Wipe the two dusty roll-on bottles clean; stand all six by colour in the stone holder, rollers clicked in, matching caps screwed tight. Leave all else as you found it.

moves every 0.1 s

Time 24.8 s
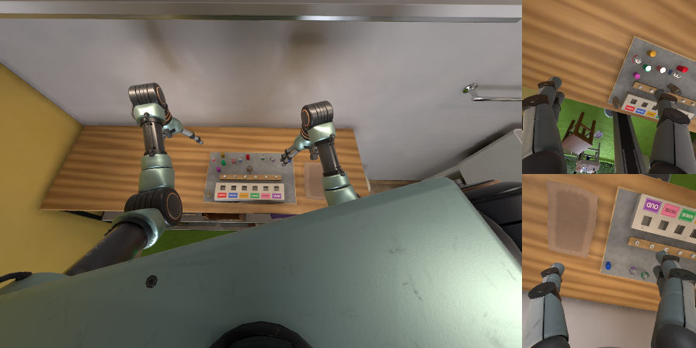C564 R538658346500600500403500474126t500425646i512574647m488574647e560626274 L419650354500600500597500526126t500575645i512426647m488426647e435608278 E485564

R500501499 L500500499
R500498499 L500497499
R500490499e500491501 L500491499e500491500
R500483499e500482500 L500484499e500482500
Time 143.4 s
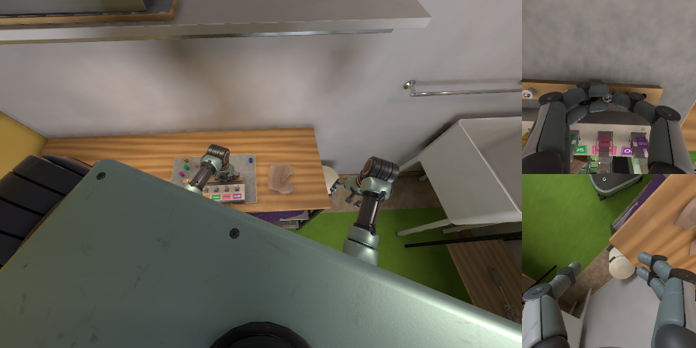C564 R584675310500600500424500565080t500451646i512548646m488548646e555626236 L457710345500600500600500506004t500513630i512492631m488492631e433627273 E522564

Lt500499498i500501498m500501498
Lt500497498i500502498m500502498
hold
Lt500497499
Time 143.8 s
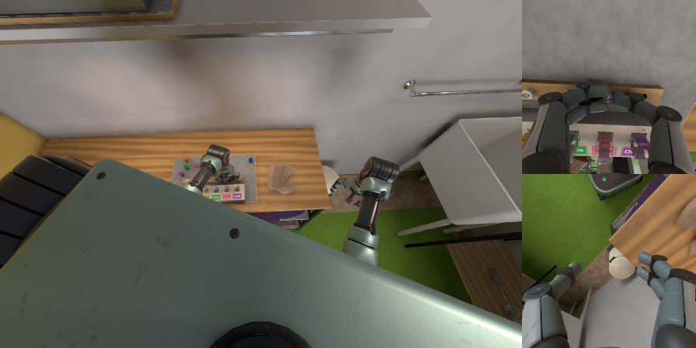C564 R584675310500600500424500565080t500451646i512548646m488548646e555626236 L457710344500600500600500506003t500512629i512492630m488492630e433627273 E522564

hold
hold
L500493500
L500485500500502500500
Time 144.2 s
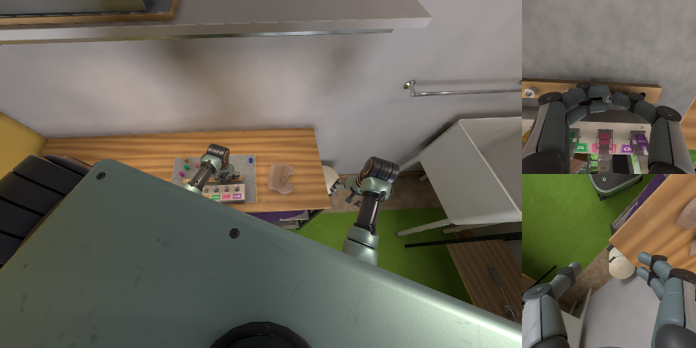C564 R584675310500600500424500565080t500451646i512548646m488548646e555626236 L457708345500600500600500505002t500512629i512492630m488492630e433627273 E522564

L500475499500513500500
L499468499500525500500
L499467498500539500500
L500472495500549500500
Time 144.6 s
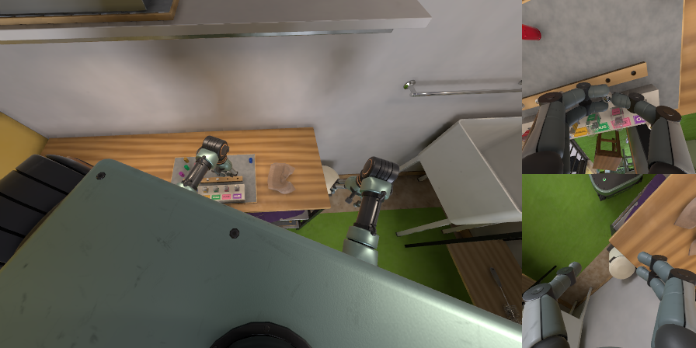C564 R584675310500600500424500565080t500451646i512548646m488548646e555626236 L457695344500600500592500462002t500512629i512492630m488492630e429626271 E522564

L500478488500554500500
L500485480500555500500
L500493471500554500500
L501499466500551500500
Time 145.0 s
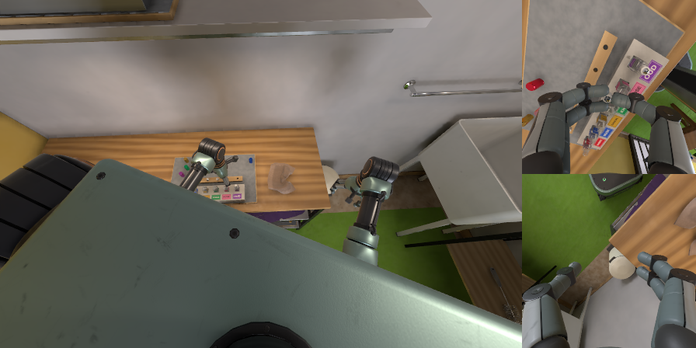C564 R584675310500600500424500565080t500451646i512548646m488548646e555626236 L457689334500600500537500407002t500512629i512492630m488492630e425626263 E522564

L500507472500539500500
L500515482500525500500
L501516492500512500500
L500513498
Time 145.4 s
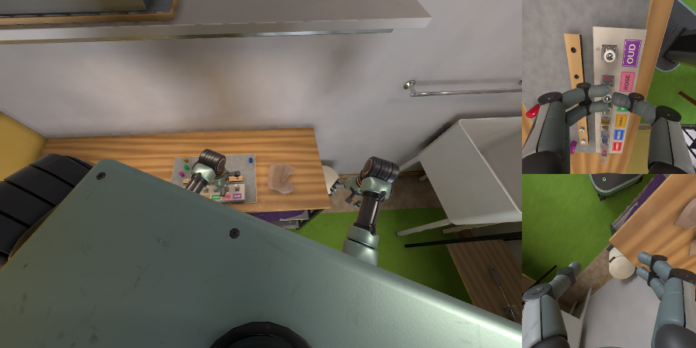C564 R584675310500600500424500565080t500451646i512548646m488548646e555626236 L457694328500600500505500400002t500512629i512492630m488492630e426626256 E522564

L500508500
hold
hold
hold
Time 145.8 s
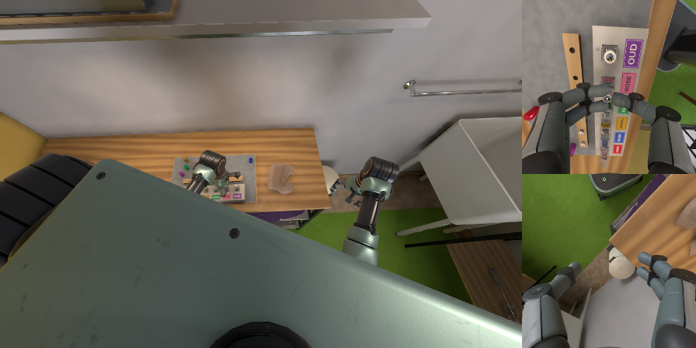C564 R584675310500600500424500565080t500451646i512548646m488548646e555626236 L457695328500600500505500400002t500512629i512492630m488492630e426626256 E522564

Lt500499499i500501500m500501500
Lt500502500i500497500m500497500
Lt500505500i500493500m500493500
Lt500506500i500492500m500491500
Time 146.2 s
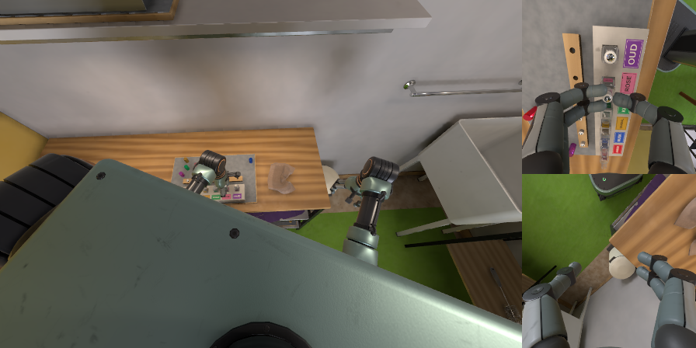C564 R584675310500600500424500565080t500451646i512548646m488548646e555626236 L457695328500600500506500400006t500513629i512490630m488490630e426626256 E522564

Li500493500
hold
hold
hold
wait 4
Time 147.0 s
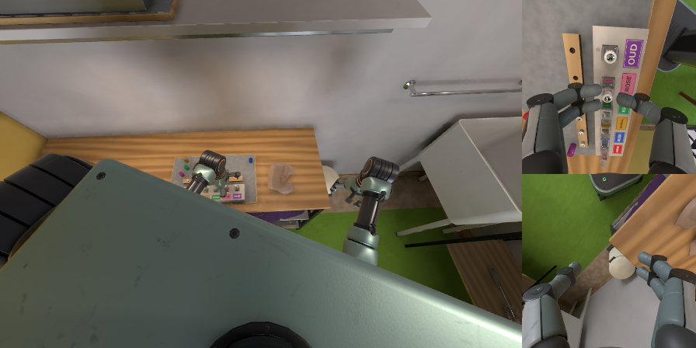C564 R584675310500600500424500565080t500451646i512548646m488548646e555626236 L457695328500600500506500400018t500518629i512483630m488483630e426626256 E522564

L500497499
L500493499
L500493495
L500496489
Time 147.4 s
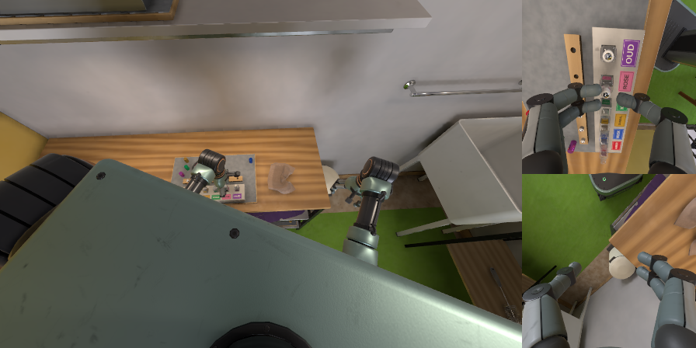C564 R584675310500600500424500565080t500451646i512548646m488548646e555626236 L457693327500600500506500400018t500518629i512483630m488483630e425625255 E522564

L500501487
L501504492
L500506498
L499508500
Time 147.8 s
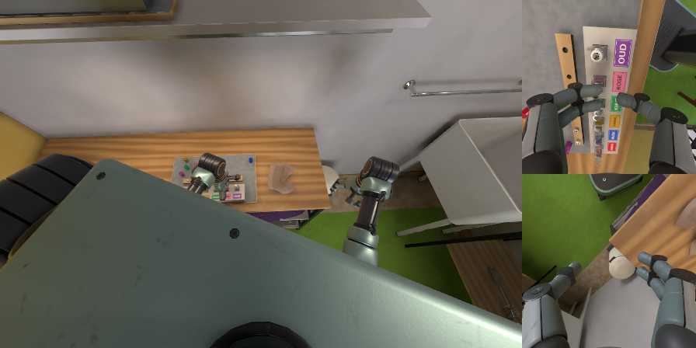C564 R584675310500600500424500565080t500451646i512548646m488548646e555626236 L457694324500600500506500400018t500518629i512483630m488483630e425625252 E522564

L499509500
L500512499
L499514498i500498503m500498503
L499516497
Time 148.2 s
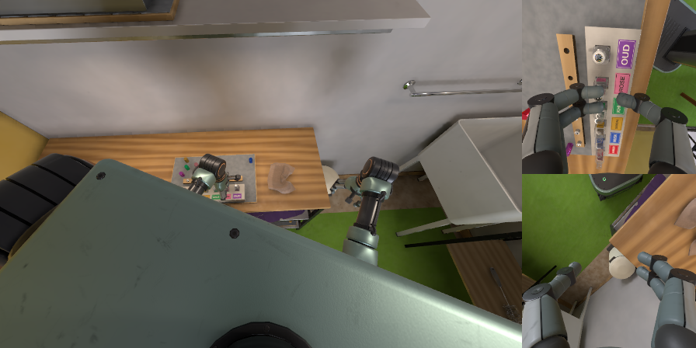C564 R584675310500600500424499565080t500451646i512548646m488548646e555626237 L457696326500600502505502400015t500518629i512486626m488486626e426625253 E522564

L498517496i500496506m500495506
L498517496i500494507m500494508
Li500493509m500492509
Li500491510m500490511
Li500490511m500489512
L498516495i500489511m500487512
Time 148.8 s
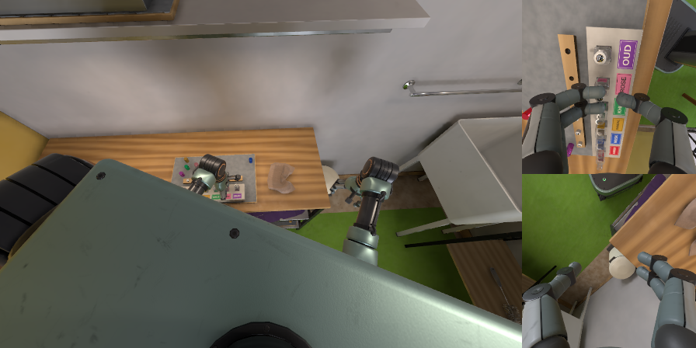C564 R584675310500600500424499565080t500451646i512548646m488548646e555626237 L457696327501600503505503400013t500518629i512488626m488488625e426625253 E522564

Li500487512m500486513
L498510496i500487512m500485513
L498499496i500486512m500484513
L496489501497492500500i500487509m500485510
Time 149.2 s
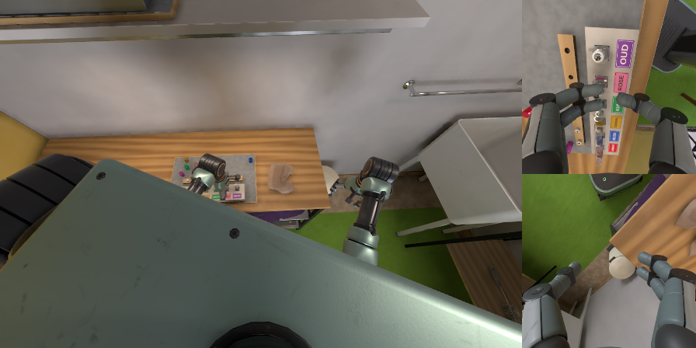C564 R584675310500600500424499565080t500451646i512548646m488548646e555626237 L457694326500600503506503400017t500518629i512484631m488485631e425625253 E522564

L492481509497478500500m500488506
L489481517498464500500i500499499m500498499
L486489520499453500500i500507494m500508494
L485498521500448500500i500509493m500510493
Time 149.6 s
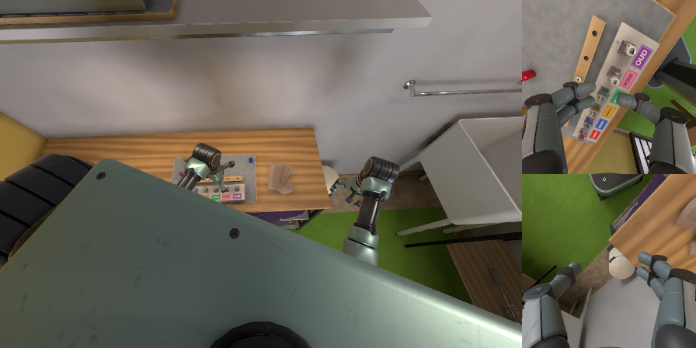C564 R584675310500600500424500565080t500451646i512548646m488548646e555626236 L453687330500600500551500414026t500518629i512476636m488475637e419624259 E522564

L485501522500447500500m500508494
L485501523500446500500
L485503522500447500500
L487514518500455500500i500501499
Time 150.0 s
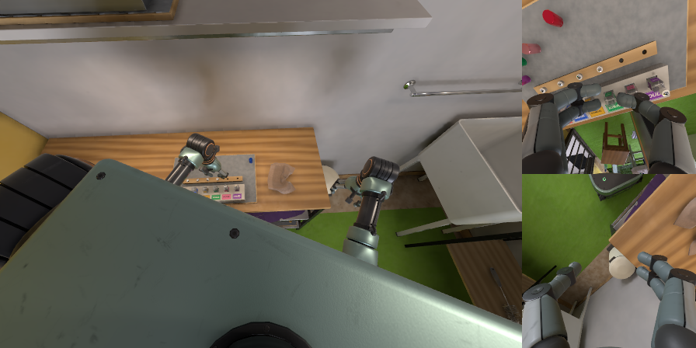C564 R584675310500600500424500565080t500451646i512548646m488548646e555626236 L447687340500600500597500475019t500518629i512482631m488482631e414622268 E522564

L491530512500469500500
L496537505501484500500
L499533501
L501522500
